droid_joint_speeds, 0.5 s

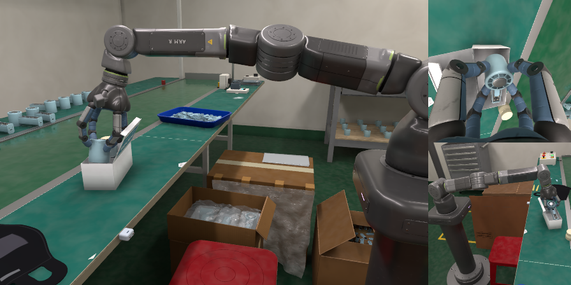R joints 11 76 64 28 127 -74 -140, 763 77 859, 24 20 -95, 87 -47 13, 48, tips 0 -34 146, 30 0 146, 0 30 146, -32 0 146. Camera 284 733 1111, 25 -91 -32, -96 -27 0

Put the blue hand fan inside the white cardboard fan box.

[0.01, 0.03, -0.01, 0.03, -0.02, 0.04, 0.02, 0.78, 0.000, -0.005, 0.003, 0.006, 0.000, 0.004, -0.002, 0.007, 0.006, -0.006, 0.000, 0.005]
